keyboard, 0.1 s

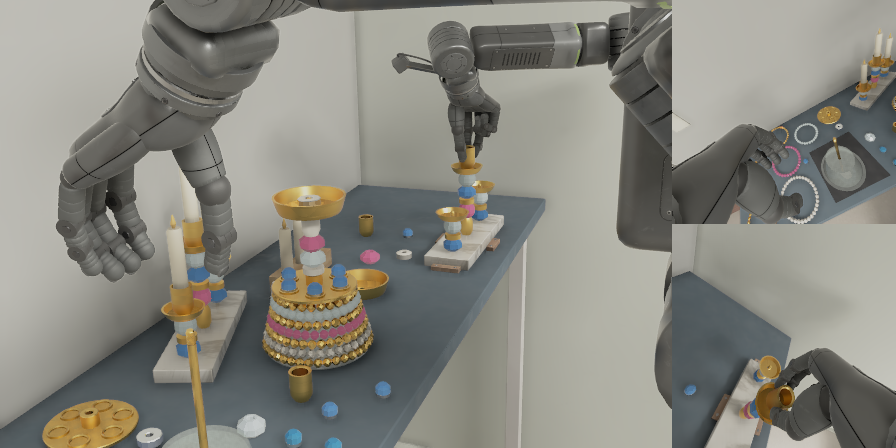R 220 340 1390, 0 100 0, 52 0 85, 21, tips 15 29 124, 24 65 125, 6 66 125, -11 42 56, -22 41 51. L -119 182 500, 8 98 18, 91 0 -41, 47, tips 15 -16 124, 21 -78 126, 4 -78 125, -12 -78 122, -27 -80 109. Base. Camera 518, -2 32 95, 100 5 0

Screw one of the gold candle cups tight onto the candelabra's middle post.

R> x15 thumb -1 -4 2 index 0 3 1 middle 0 2 1
